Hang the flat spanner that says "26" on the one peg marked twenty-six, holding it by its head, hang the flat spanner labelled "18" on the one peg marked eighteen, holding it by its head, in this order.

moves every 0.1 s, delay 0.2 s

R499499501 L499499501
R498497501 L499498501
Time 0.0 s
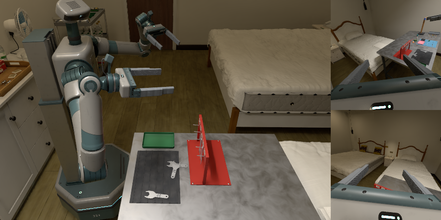C535 R502604446593513533533505406127e430678408 L507621582563535430427496432128e457663682

R498494501e500495500 L499494501e500496500
R498488501e500490500 L498489501e500491500
R498482501e500484501 L498482501e499484500
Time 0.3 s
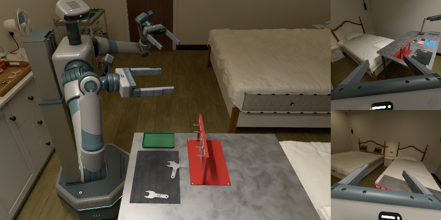C535 R502604446593513533533505406127e430678408 L507621582563535430427496432128e457663682

R499476501e500478501 L498477501e499479500
R499471501e500472500 L499471501e500473500
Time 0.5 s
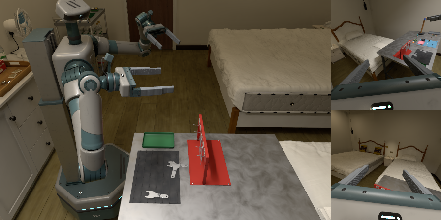C535 R502603446593513533533505406127e430677408 L507620582563535430427496432128e457662682

R499465501e500466498 L499466501e502468499
R498463501e500464497 L499463501e502466499
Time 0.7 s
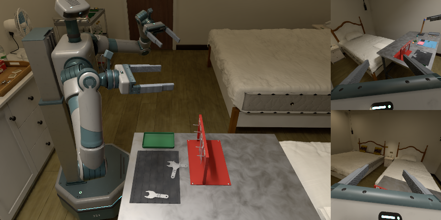C535 R502600446593513533533505406127e430674408 L507616582563535430427496432128e457658682

R498463501e500464497 L498463501e502466499
R498466501e500467499 L498466501e501468499
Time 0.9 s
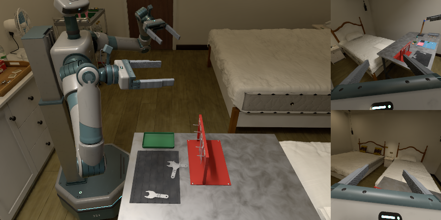C535 R502595446593513533533505406127e430669407 L507612582563535430427496432128e457654682

R499467501e500469500 L498468501e500470500
R499468501e500470501 L499468501e500470500
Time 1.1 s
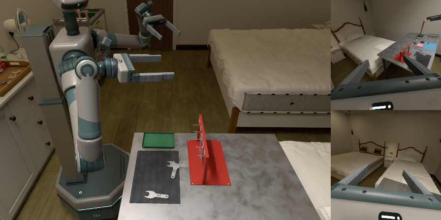C535 R502589446593513533533505406127e430663407 L507606582563535430427496432128e458648682

R499468501e501470501 L499468501e500470500
R498468501e500470500 L499468501e500470500
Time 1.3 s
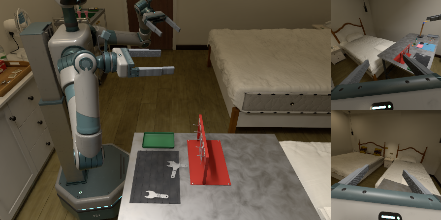C535 R502585446593513533533505406127e430658407 L507601582563535430427496432128e458643682

R498469501e500471500 L499469501e500471500
R498470501e500472500 L498471501e500473500
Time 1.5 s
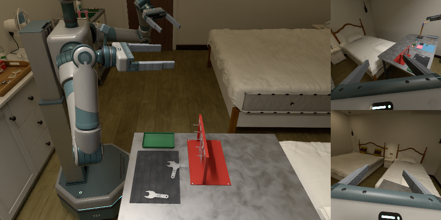C535 R502580446593513533533505406127e430653407 L507596582563535430427496432128e458638682

R498471501e500473501 L498472501e500474500
R498470502e500472500 L498471501e500473500
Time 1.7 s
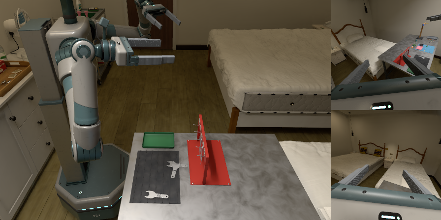C535 R502575446593513533533505406127e430649407 L507591582563535430427496432128e458634682

R499471502e500472501 L499471501e499473500
R499468501e500470500 L499469501e500471500
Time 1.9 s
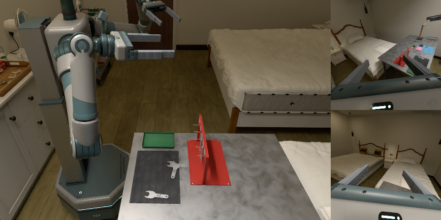C535 R502571446593513533533505406127e430644407 L507587582563535430427496432128e458629682

R499469501e500470500 L499469501e500471500
R498469501e500471500 L498469501e500471499
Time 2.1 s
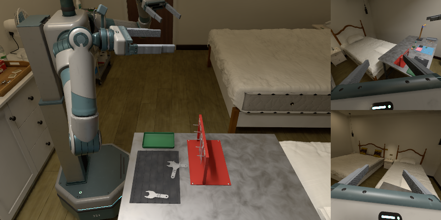C535 R502566446593513533533505406127e430640407 L507583582563535430427496432128e458625682

R498469501e500471500 L498469501e500471499
R498469501e501471501 L498470501e500472500
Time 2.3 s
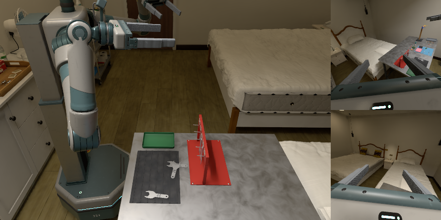C535 R502562446593513533533505406127e430635407 L507578582563535430427496432128e458620682

R498469501e501471500 L498470501e500472500
R498471501e501473501 L498472501e499474500
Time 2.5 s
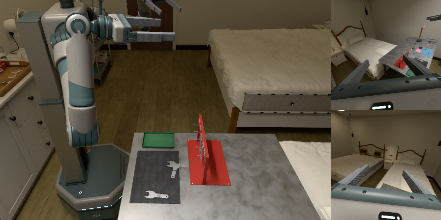C535 R502557446593513533533505406127e430631407 L507574582563535430427496432128e458616682

R498471501e500473501 L499471501e499473500
R498473501e500475503 L499473501e498475500
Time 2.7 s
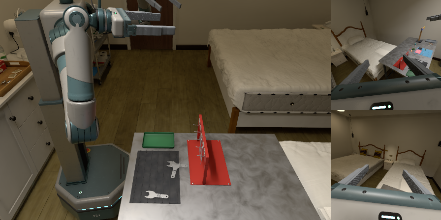C535 R502553446593513533533505406127e430626407 L507569582563535430427496432128e458611682

R498476501e500479504 L499476501e497478500
R498482502e500484503 L498482501e498484500
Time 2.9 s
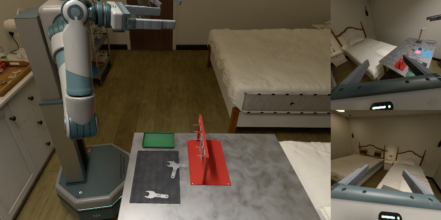C535 R502548446593513533533505406127e430622407 L507565582563535430427496432128e458607682

R499488502 Le499490500
hold
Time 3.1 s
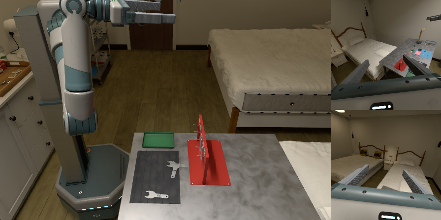C535 R502544446593513533533505406127e430618407 L507561582563535430427496432128e457603682

R499496501
hold
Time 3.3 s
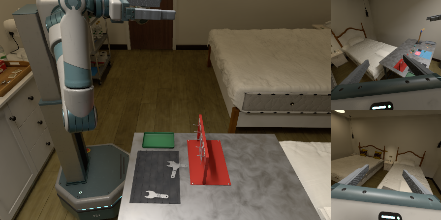C535 R502542446593513533533505406127e430616408 L507559582563535430427496432128e457601682

hold
R499507501503500503500
